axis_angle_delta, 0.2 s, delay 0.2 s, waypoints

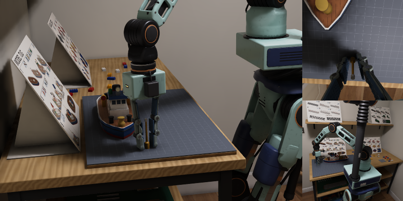R 492 370 856, 0 0 -100, -95 -33 0, 25. Base. Camera 646 1596 1321, -13 -95 -28, -99 15 -4

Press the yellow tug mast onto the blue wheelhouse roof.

position: 0.0 0.0 0.0; rotation: -0.04 -0.34 -0.94 0.3; gripper: 0.0
base: 0.0 0.0 0.0
